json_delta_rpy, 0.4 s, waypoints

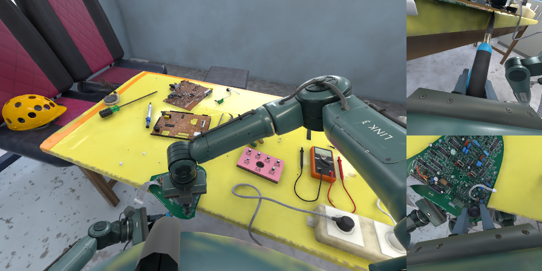R 366 -9 630, 0 0 -100, -3 -100 0, 26. L 366 64 496, 14 -93 -34, -99 -14 -1, 27. Base. Head -10 45. Camera 110 -14 1162, 70 -12 -71, -17 -98 0

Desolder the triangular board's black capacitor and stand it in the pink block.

{"right": {"position": {"x": 0.1, "y": 0.0, "z": 0.6}, "rotation": {"roll": 0.1, "pitch": -0.2, "yaw": 0.0}, "grip": 0.01}, "left": {"position": {"x": -1.7, "y": -1.2, "z": 1.0}, "rotation": {"roll": -0.1, "pitch": 0.2, "yaw": 0.4}, "grip": 0.00}, "head": {"pan": -0.1, "tilt": 0.0}}
